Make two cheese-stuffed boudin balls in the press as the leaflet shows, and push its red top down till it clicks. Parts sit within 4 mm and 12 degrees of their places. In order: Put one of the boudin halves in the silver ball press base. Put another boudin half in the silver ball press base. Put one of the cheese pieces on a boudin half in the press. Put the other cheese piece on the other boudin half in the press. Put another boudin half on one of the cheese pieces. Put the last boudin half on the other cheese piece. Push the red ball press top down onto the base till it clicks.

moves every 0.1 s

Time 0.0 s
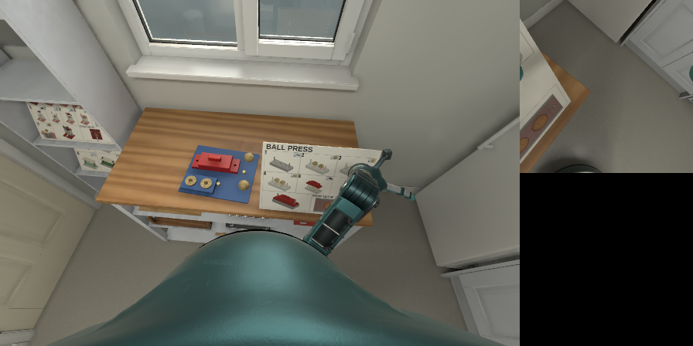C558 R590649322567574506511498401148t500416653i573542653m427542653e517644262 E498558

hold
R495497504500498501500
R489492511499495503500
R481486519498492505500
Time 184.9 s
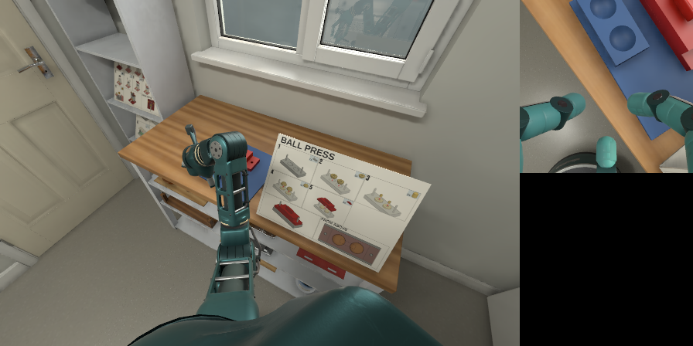C549 R458628363487588545599516497042t500471652i526515652m475514652e487630293 E455549

R501500499
hold
hold
hold
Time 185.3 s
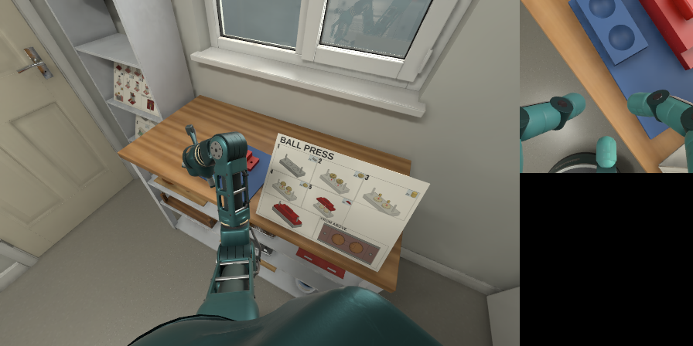C549 R458628363487588545599516497042t500471652i526515652m475514652e487630293 E455549

hold
hold
hold
hold
B501500499
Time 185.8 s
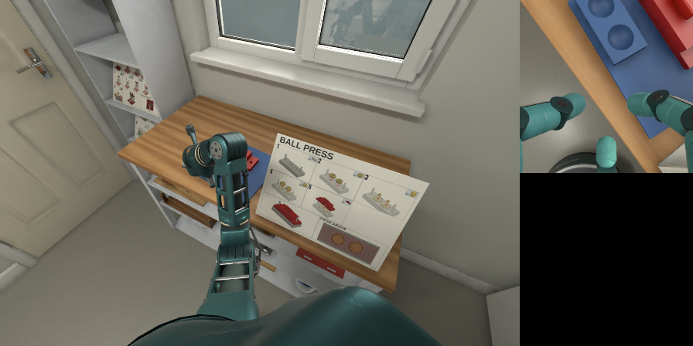C549 R458628363487588545599516497042t500471652i526515652m475514652e487630293 E455549

B508500491
B520500477
B534499463
R498503504 B545498452
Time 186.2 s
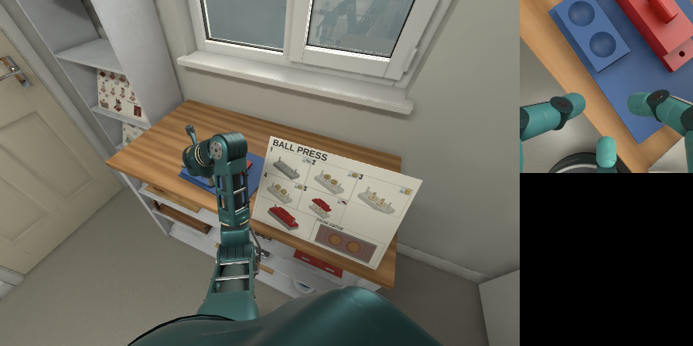C549 R458627363487588545599516497042t500471652i526515652m475514652e486630295 E455549

R499503504 B553498444
B556498439
B555497437
B551498440
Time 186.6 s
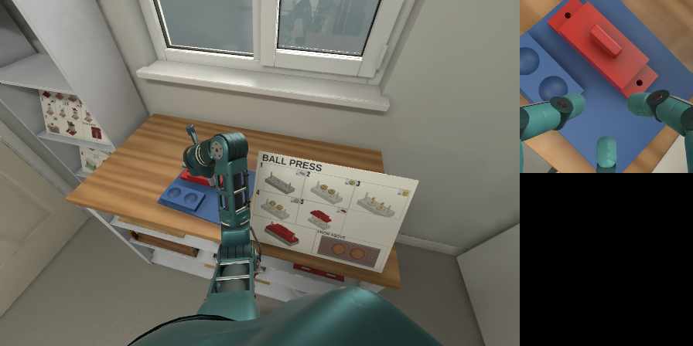C549 R459628363487588545599516497042t500471652i526515652m475514652e487630293 E455549

B542498451
B530499464
R501498498 B516500481
hold
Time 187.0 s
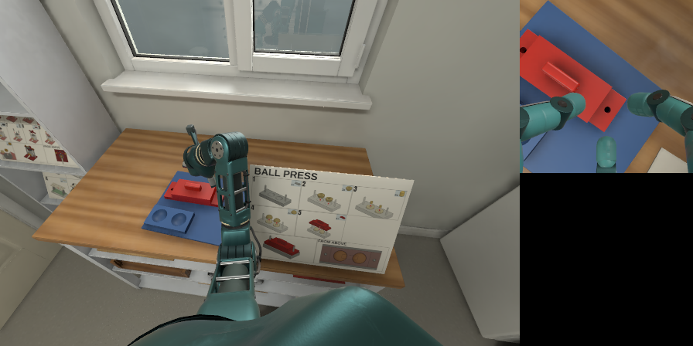C549 R459628362487589545599516497042t500471652i526515652m475514652e488630292 E455549

R501497496
hold
R499501500
hold
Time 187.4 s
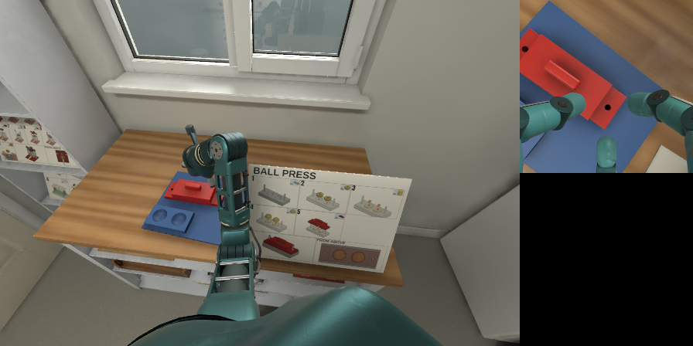C549 R458628363487588545599516497042t500471652i526515652m475514652e486630294 E455549

hold
hold
hold
hold
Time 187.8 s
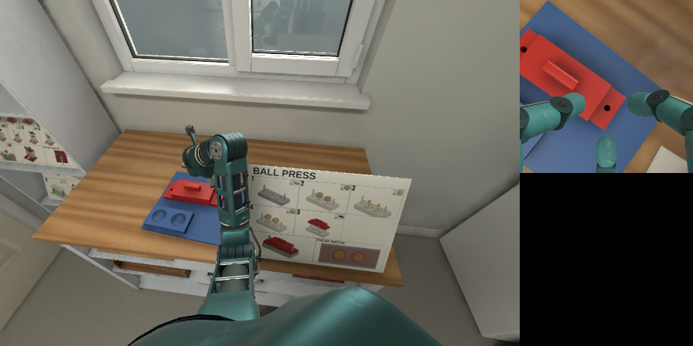C549 R458628363487588545599516497042t500471652i526515652m475514652e486630293 E455549

hold
R493500504497498498500
R486500507494495497500
R478501511491492496500
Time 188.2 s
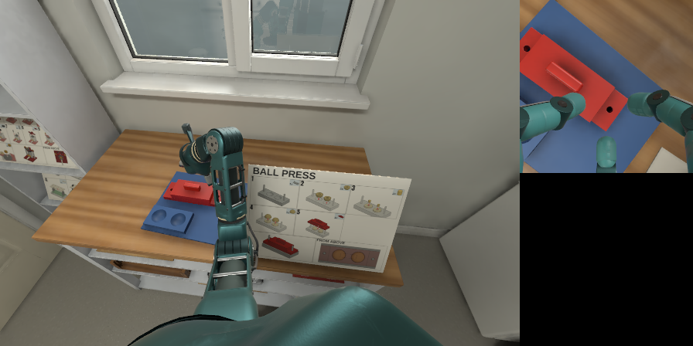C549 R455628364488591541599514500042t500471652i526515652m475515652e485627296 E455549

R474503514489489494500
R473505514488488493500
R474508512488489494500
R477512509488489494500
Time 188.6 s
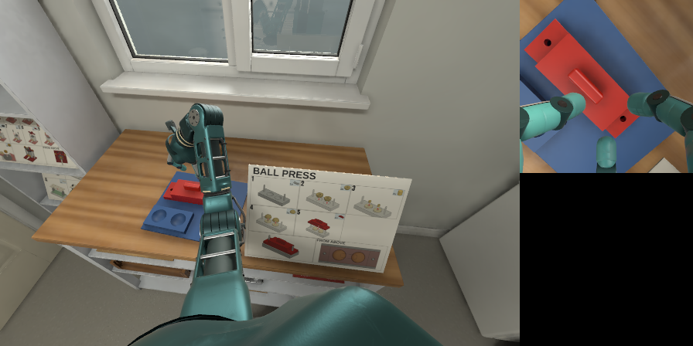C549 R444631369491597522599506515042t500471652i526515652m475514652e477614306 E455549

R481518505488489494500
R487526498489489494500
R493532493490489495500
R497530493493492496500
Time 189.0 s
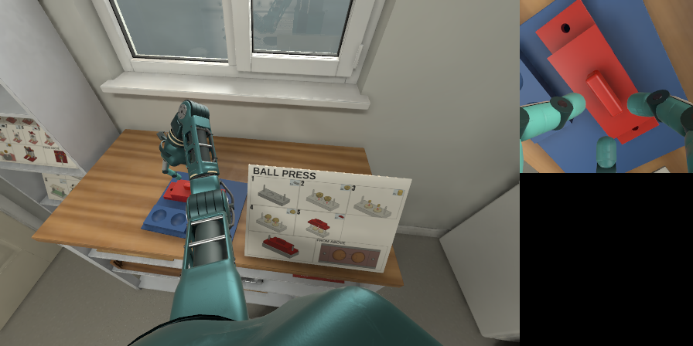C549 R438640369498600505596501529042t500471652i526515652m475515652e472604311 E455549

R499523496497496498500
R500512498
R501504499
R500500500500500500500
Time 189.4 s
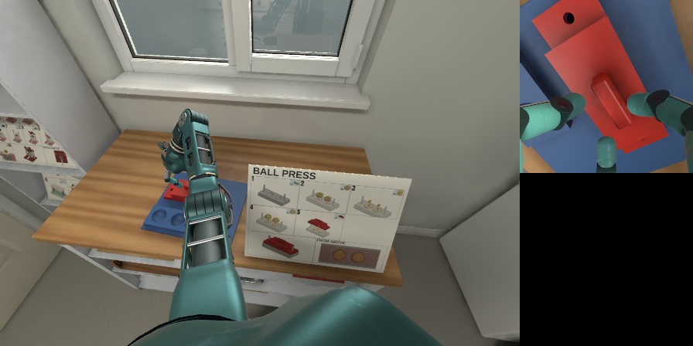C549 R438648367500600500594500535042t500471652i526515652m475515652e471604311 E455549

R500500500
hold
R500501500
R500507501
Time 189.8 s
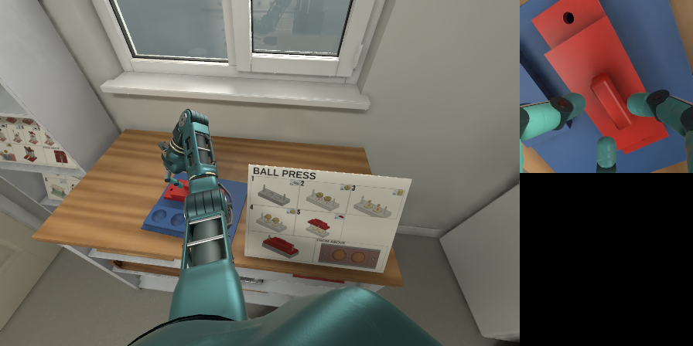C549 R438649367500600500594500535042t500471652i526515652m475515652e471604311 E455549

R499514501
R499516500
R499515500
R500509500
